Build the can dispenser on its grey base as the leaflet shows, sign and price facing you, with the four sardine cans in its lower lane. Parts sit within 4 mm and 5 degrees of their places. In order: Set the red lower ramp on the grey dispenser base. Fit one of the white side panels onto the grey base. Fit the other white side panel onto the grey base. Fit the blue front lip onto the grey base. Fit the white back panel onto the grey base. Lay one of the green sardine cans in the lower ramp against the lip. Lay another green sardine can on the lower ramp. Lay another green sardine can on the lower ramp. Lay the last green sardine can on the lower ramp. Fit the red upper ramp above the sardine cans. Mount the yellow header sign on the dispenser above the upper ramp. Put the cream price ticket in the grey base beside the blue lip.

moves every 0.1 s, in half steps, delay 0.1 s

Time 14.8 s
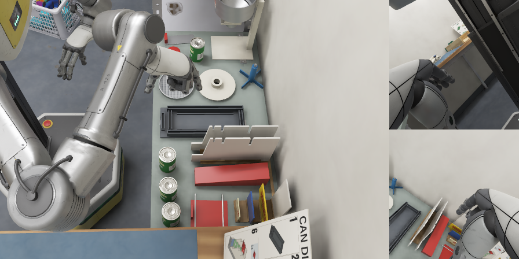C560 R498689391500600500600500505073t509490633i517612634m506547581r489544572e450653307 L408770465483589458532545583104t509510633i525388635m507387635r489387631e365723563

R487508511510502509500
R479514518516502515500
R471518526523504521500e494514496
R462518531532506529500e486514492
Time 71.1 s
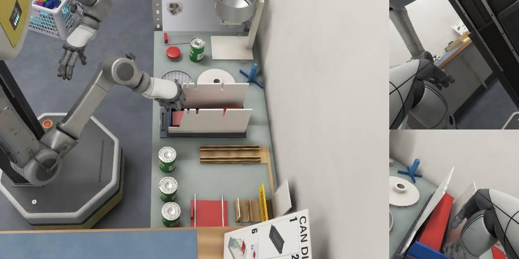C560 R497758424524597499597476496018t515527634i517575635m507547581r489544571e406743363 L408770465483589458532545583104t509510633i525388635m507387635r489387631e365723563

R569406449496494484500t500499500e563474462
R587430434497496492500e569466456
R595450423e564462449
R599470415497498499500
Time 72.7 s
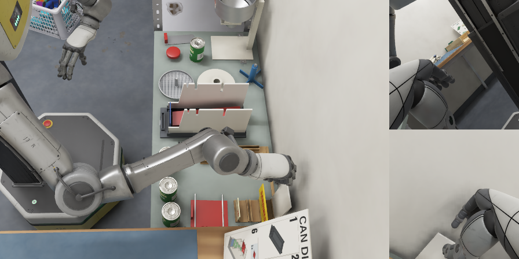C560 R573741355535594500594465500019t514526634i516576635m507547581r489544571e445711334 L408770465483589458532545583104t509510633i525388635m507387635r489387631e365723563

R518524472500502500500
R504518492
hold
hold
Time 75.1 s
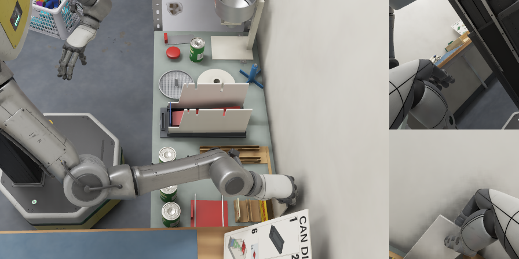C560 R577757350536593499593464499000t517539634i518558636m507547581r489544571e448713340 L408770465483589458532545583104t509510633i525388635m507387635r489387631e365723563

Rt501507497i501492496m500500498r500500499
Rt501513495i502488494m500500496r500500497
R498498501t501514495i502487495
Rt501513495m500500496r500500497
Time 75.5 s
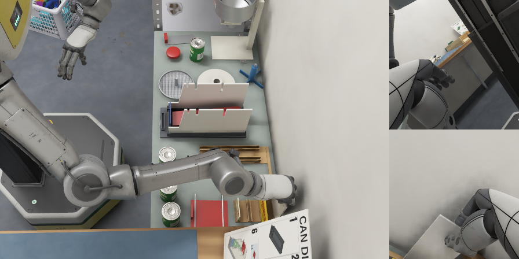C560 R577757350536593499593464499000t517541634i518557635m507547578r489544569e448713340 L408770465483589458532545583104t509510633i525388635m507387635r489387631e365723563

Rt501512496m500500497r500500497
R498496501t501513496m500500497r500500497
Rt501513496m500500497r500500497
Rt501513496m500500497r500501497
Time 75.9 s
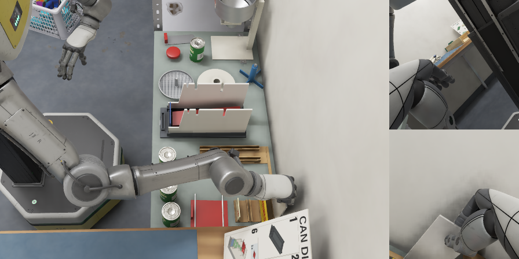C560 R577757350536593499593464499000t517541634i518556635m507547574r489544565e448713340 L408770465483589458532545583104t509510633i525388635m507387635r489387631e365723563

Rt501513495m500500497r500501497
R498490501t501513495m500500497r500501497
R498478501t501513495m500500497r500501498
R496466501t501513496m500501498
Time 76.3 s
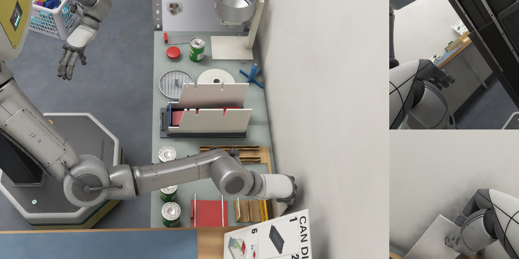C560 R577756350535593499593464499000t517541634i518556635m507547570r489545562e448713340 L408770465483589458532545583104t509510633i525388635m507387635r489387631e365723563

R496458501t501513496m500501498r500502499e502486482
R491450499t501513496m500501499e500482477
R487436498t501513495e496480472
R485432499t501513495e496480472
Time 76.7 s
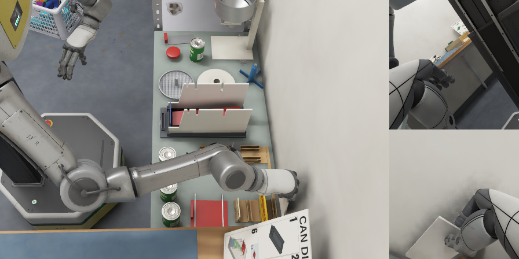C560 R576747350536593499593464499000t517541634i518556635m507548568r489547560e448711336 L408770465483589458532545583104t509510633i525388635m507387635r489387631e365723563

R485442501t501513495e498484477
R489460500t501513495e501488485
Rt501513495e502494495
R498494501t501513495
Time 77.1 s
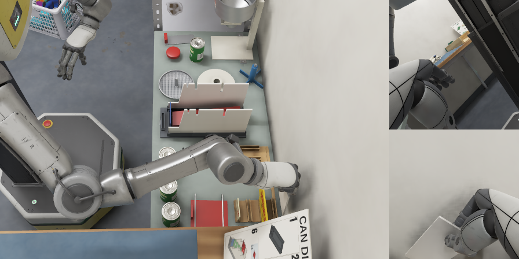C560 R574737350536593499593464499000t517541634i518556635m507548568r489547560e446708331 L408770465483589458532545583104t509510633i525388635m507387635r489387631e365723563

Rt501513496
Rt501513496i502489495
R494494513500502500500t501513496
R491488533t501514495
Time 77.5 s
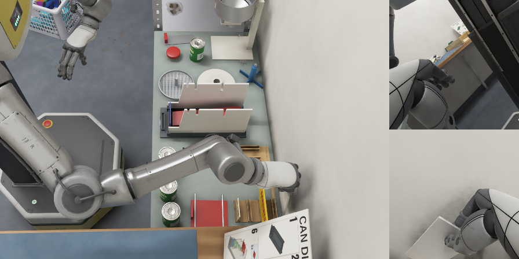C560 R574737350536593499593464499000t517540634i518556635m507548568r489547560e447708331 L408770465483589458532545583104t509510633i525388635m507387635r489387631e365723563

R485486563501502502500t501513495
R480486592501502504500t501513496
R479488612t501513496e516520545
R479488616499500504500t501513496
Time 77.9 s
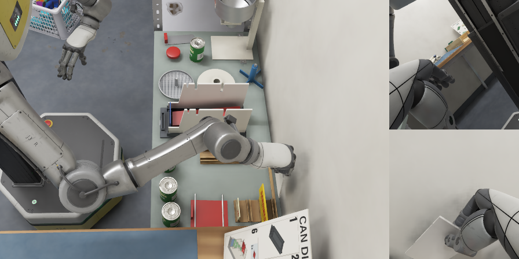C560 R571734365534594500594466497000t517541634i518556635m507548568r489547560e447711336 L408770465483589458532545583104t509510633i525388635m507387635r489387631e365723563

R481488616499500504500t501513495
R481490616500500506500
R481492616500500506500
R482490615500500506500
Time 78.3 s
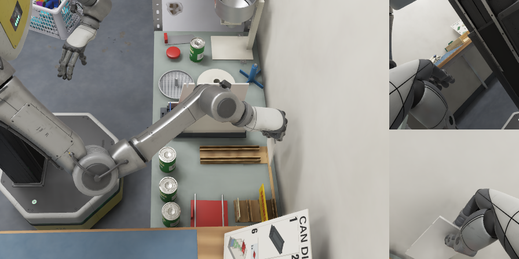C560 R567733389531595499595469497000t517541634i518556635m507548568r489547560e451715347 L408770465483589458532545583104t509510633i525388635m507387635r489387631e365723563

R482490615500500506500e531500572
R482490615498500507500e531494572
R484492612499500509500e530490576
R484492608499498509500e528488577
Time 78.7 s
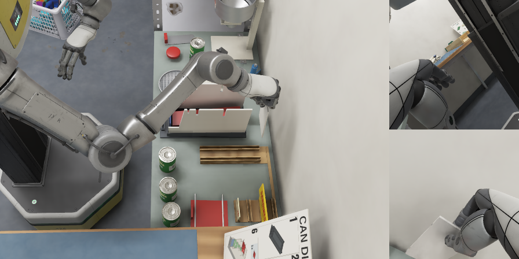C560 R563731414526596498596474497000t517541634i518556635m507548568r489547560e457715362 L408770465483589458532545583104t509510633i525388635m507387635r489387631e365723563

R480496586501498508500e518494560
R474506550500498506500
R471516519
R473524501
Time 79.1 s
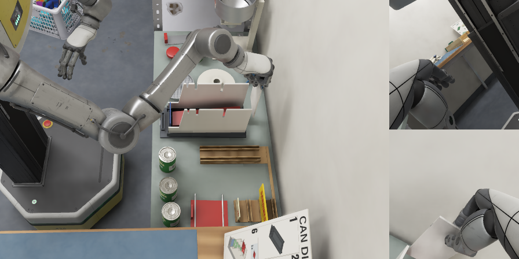C560 R558733429521598498598479498000t517541634i518556635m507548568r489547560e460715374 L408770465483589458532545583104t509510633i525388635m507387635r489387631e365723563

R480528497
R489530498
R496522499
R497510499
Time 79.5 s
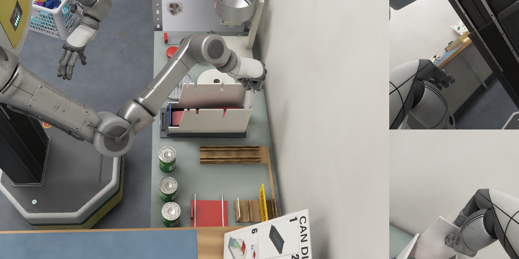C560 R556738429521598499598479498000t517541634i518556635m507548568r489547560e457718374 L408770465483589458532545583104t509510633i525388635m507387635r489387631e365723563

hold
hold
hold
hold
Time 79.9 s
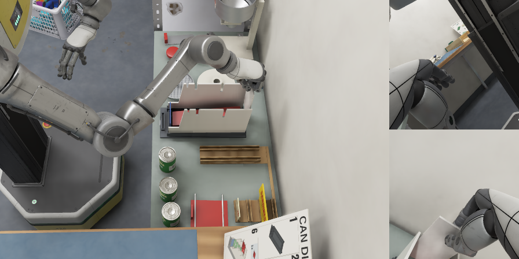C560 R556739429521598499598479498000t517541634i518556635m507548568r489547560e456719374 L408770465483589458532545583104t509510633i525388635m507387635r489387631e365723563

hold
R498498494
hold
hold
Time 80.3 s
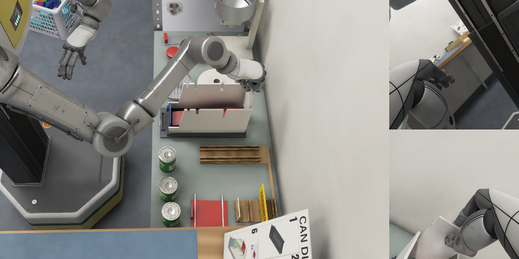C560 R556739429521598499598479498000t517541634i518556635m507548568r489547560e456719373 L408770465483589458532545583104t509510633i525388635m507387635r489387631e365723563

hold
R496514499500502500500
R494528500
R493536498
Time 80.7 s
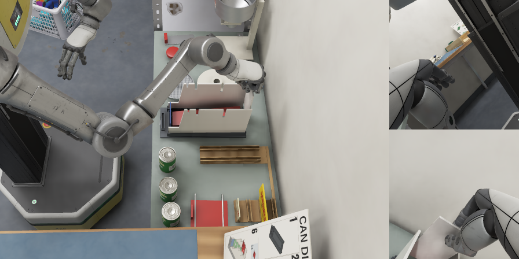C560 R555741429521598498598479498000t517541634i518556635m507548568r489547560e456719374 L408770465483589458532545583104t509510633i525388635m507387635r489387631e365723563

R493532498500500500500
R494532500
R496528499
R497522499
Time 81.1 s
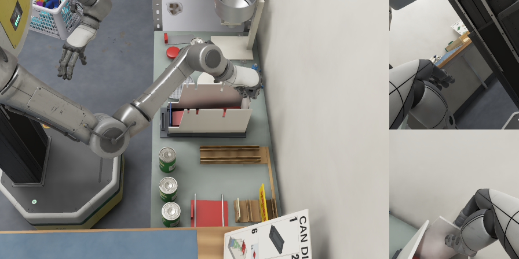C560 R555749429520598498598480498000t517541634i518556635m507548568r489547560e453722374 L408770465483589458532545583104t509510633i525388635m507387635r489387631e365723563

R499518498500500500500
R499516498e502498499
R499514498
hold
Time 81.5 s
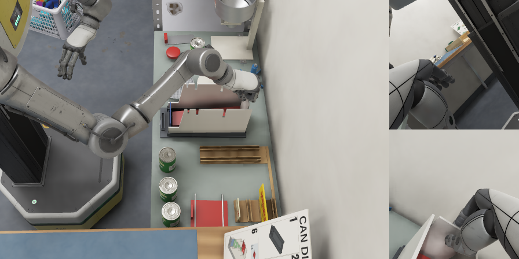C560 R555753429520598498598480498000t517541634i518556635m507548568r489547560e452722375 L408770465483589458532545583104t509510633i525388635m507387635r489387631e365723563

hold
hold
hold
R499502498501500502500
R504508499499500504500t501510497i501492497
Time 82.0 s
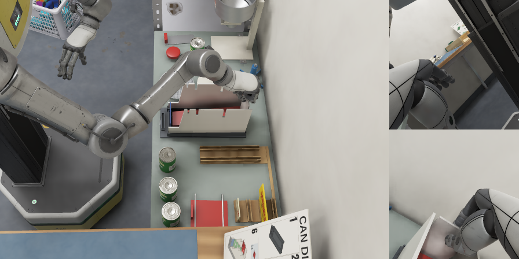C560 R555754429520598498598480498000t517541634i518556635m507548568r489547560e452722374 L408770465483589458532545583104t509510633i525388635m507387635r489387631e365723563

R504510499499500504500t500503499i500497499
R504508499499500504500t500499500i500501500
hold
R499500498t500499500i500501500
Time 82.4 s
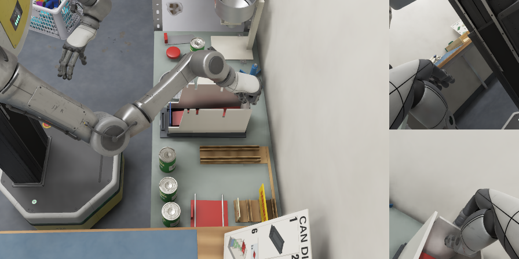C560 R556756429517599498599483498000t517540634i518557635m507548568r489547560e453722376 L408770465483589458532545583104t509510633i525388635m507387635r489387631e365723563

Ri500501500
Rt500497500i500503500
Rt499493500i499509500m500499503r500498503
Rt499494500m500497505r500497507
Rt500497500m500499507r500497507
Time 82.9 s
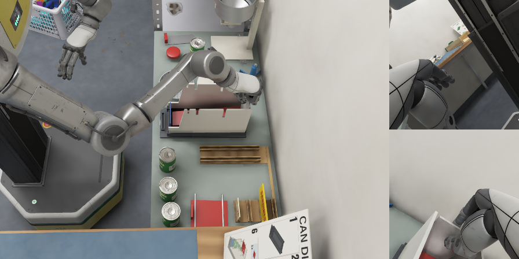C560 R556756429517599498599483498002t516536634i518561635m507548569r489547561e454721376 L408770465483589458532545583104t509510633i525388635m507387635r489387631e365723563

Rm500500504r500499506
Rm500500503r500499504
Rm500500502r500500503
R497490499m500500502r500500502
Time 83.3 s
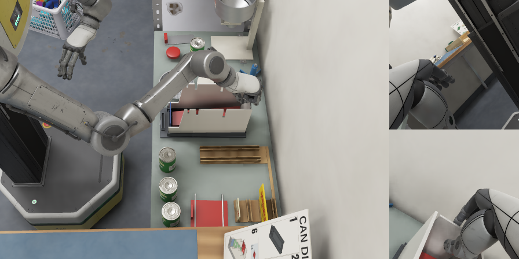C560 R556756429517599498599483498007t516533634i517567635m507547575r489544569e453721376 L408770465483589458532545583104t509510633i525388635m507387635r489387631e365723563

R497472499m500500502
R495454498497498497500t499496500i499504500m499500502
R485440495488494491500t499493500i499508500m499500502
R463438486475490484500t498490500i499511500m500500502
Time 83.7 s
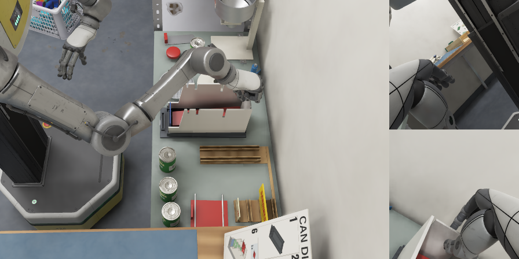C560 R556751429517598497598482498008t516533634i517568635m507546577r489544571e454721375 L408770465483589458532545583104t509510633i525388635m507387635r489387631e365723563

R426448472456482473500t498489500i500511500m500501502e474512441
R395466457445478467500t498489500i500511500e455520417
R378484451440476464500t498489500i500511500e440522407
R373502449439476467500t498490500i500510500e434518407
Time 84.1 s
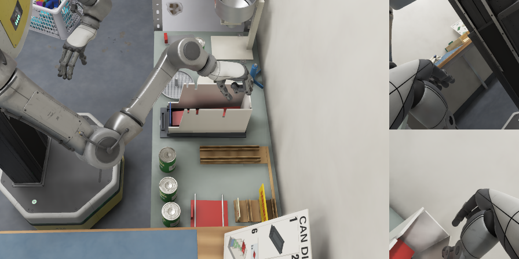C560 R543740423536590474593467516028t514520634i516581635m507547580r489544571e449723364 L408770465483589458532545583104t509510633i525388635m507387635r489387631e365723563

R373518449440476469500e432512408
R375528448440476471500e430504408
R376538447441476473500e432496412
R377546449442476474500e435488415
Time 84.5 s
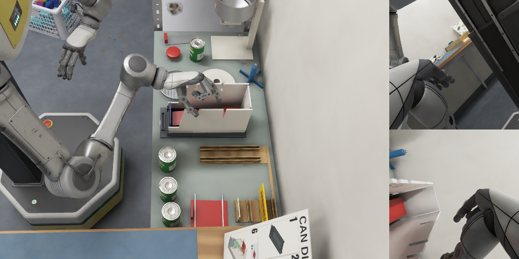C560 R518741412561561450578460548042t512511634i516591635m507547580r489544571e435726344 L408770465483589458532545583104t509510633i525388635m507387635r489387631e365723563

R379556448442474474500e437482421
R385564448442472474500e444478429
R393574445442470474500e451476437
R406584447442470476500e465476451
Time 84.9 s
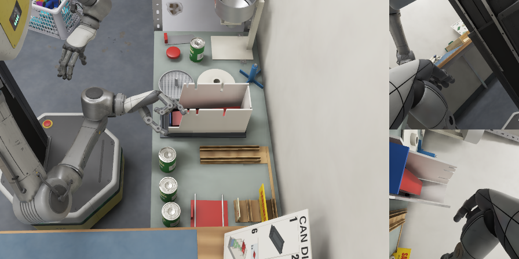C560 R494751401580525445560473575043t512510634i516591635m507547580r489544571e422722328 L408770465483589458532545583104t509510633i525388635m507387635r489387631e365723563

R433590450448472479500e481482471
R466584459458478483500e496490489
R496564472473486491500
R512540485488494496500
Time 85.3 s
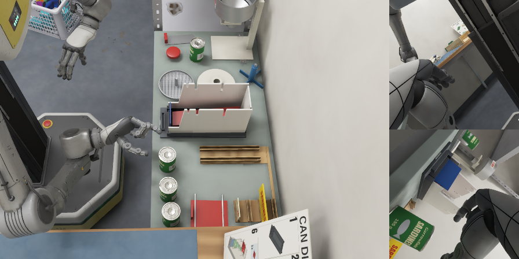C560 R481766392591493459541495591043t512510634i516591635m507547580r489544571e417719321 L408770465483589458532545583104t509510633i525388635m507387635r489387631e365723563

R511516494496498499500
hold
hold
hold
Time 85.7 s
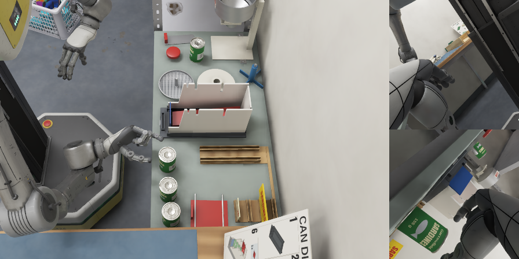C560 R482772390592489463538500593043t512510634i516591635m507547580r489544571e418719322 L408770465483589458532545583104t509510633i525388635m507387635r489387631e365723563

hold
hold
R499500503
hold
hold
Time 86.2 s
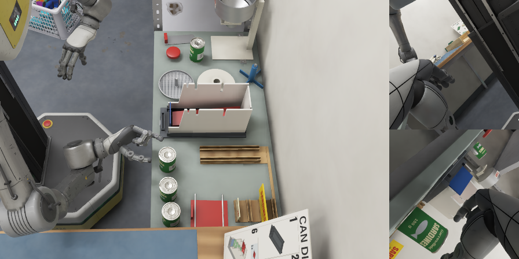C560 R482772390592489462538500593043t512510634i516591635m507547580r489544571e418719322 L408770465483589458532545583104t509510633i525388635m507387635r489387631e365723563

hold
R509516495
R520534491
R530546489
R530544489t501503500i500498500
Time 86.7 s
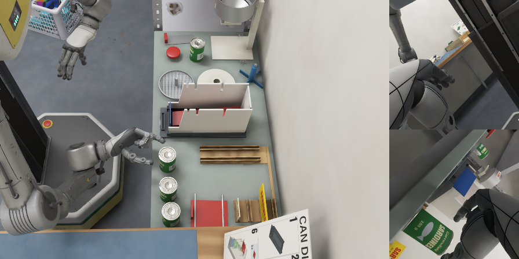C560 R485775389592489462538500593043t512510634i516591635m507547580r489544571e419720323 L408770465483589458532545583104t509510633i525388635m507387635r489387631e365723563

R527534488t501506500i500494500
R522520490t501505500
R512508493i500495500
R504500499i500495500
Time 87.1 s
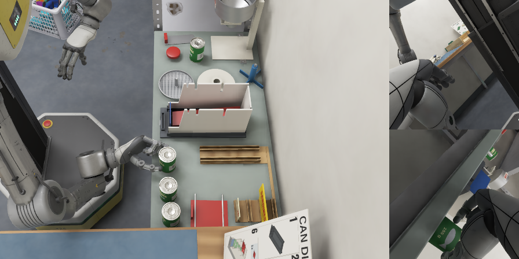C560 R491783387592489463538500593036t513515634i516587635m507547580r489544571e421722327 L408770465483589458532545583104t509510633i525388635m507387635r489387631e365723563

Rt500501500i500495500
Rt500501500i500499500
Ri500497500
Rt500510499i501490499m500500498r500500498
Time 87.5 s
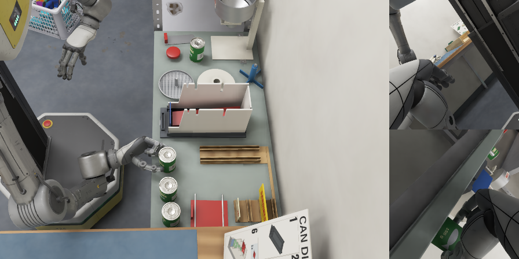C560 R491783387592489462538500593034t513515634i516583635m507547580r489544571e421722327 L408770465483589458532545583104t509510633i525388635m507387635r489387631e365723563

Rt501518498i502481497m500500496r500500497
Rt501521497i502480496r500500497
Rt502523496i502478495m500500497r500500497
Rt502524496m500500497r500500497
R500496500t501523496m500500497r500500497
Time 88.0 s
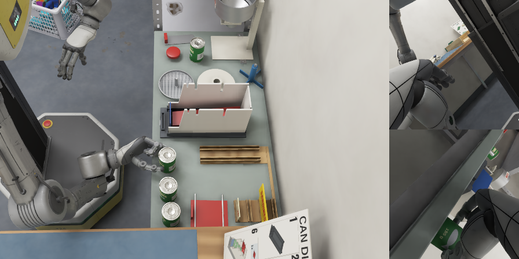C560 R491783387592489462538500593031t513517634i516581635m507547576r489544567e421722327 L408770465483589458532545583104t509510633i525388635m507387635r489387631e365723563

R498482501503502501500t502523496m500500497r500501497
R499466503508504505500t502523495m500500497r500501497
R495446510527504516500t502523495m500500497r500501497e502474470
R493430522546506526500t502523496m500500497r500501497e501466461
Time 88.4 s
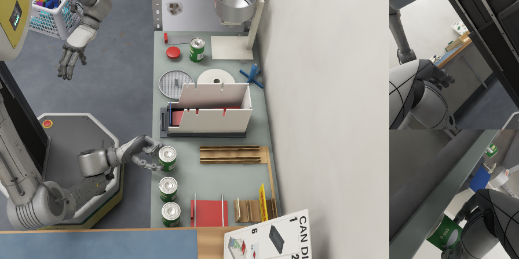C560 R491780387592492461539498592031t513517634i516581635m507548572r489545564e421721325 L408770465483589458532545583104t509510633i525388635m507387635r489387631e365723563

R495418532560506536500t501522496m500500497e499462458
R495410540567506544500t501522496m500501498r500501498e498460458
R500406547567508550500t501523496m500501498r500501499e505462466
R507408553564510553500t501523496e516468479
